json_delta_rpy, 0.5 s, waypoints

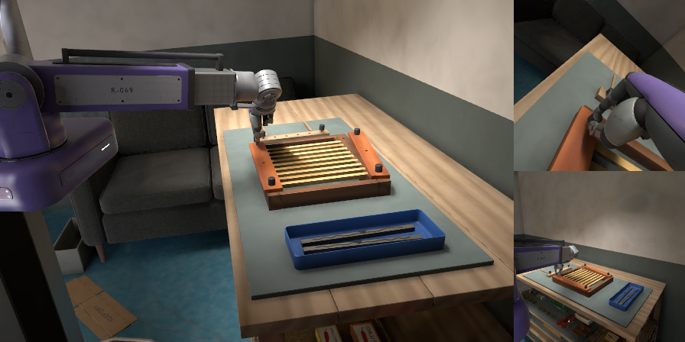R 458 435 91, -7 13 -99, -26 96 14, 0, tips 15 38 122, 16 63 122, 7 33 70, -8 28 65, -17 31 57. Base. Camera 663 -749 521, -16 90 -41, 99 14 -7

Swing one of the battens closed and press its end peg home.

{"arm": {"position": {"x": -0.9, "y": 0.5, "z": -12.3}, "rotation": {"roll": 0.1, "pitch": 0.0, "yaw": 0.0}, "thumb": {"thumb_x": 4.4, "thumb_y": 29.1, "thumb_z": -15.1}, "index": {"index_x": 5.8, "index_y": -31.4, "index_z": -12.8}, "middle": {"middle_x": 0.0, "middle_y": 0.2, "middle_z": -0.4}, "ring": {"ring_x": -0.3, "ring_y": 0.2, "ring_z": -1.2}, "little": {"little_x": 0.5, "little_y": 0.0, "little_z": 0.8}}, "base": {"forward": 0.0, "left": 0.1, "turn_left": 0.0}}
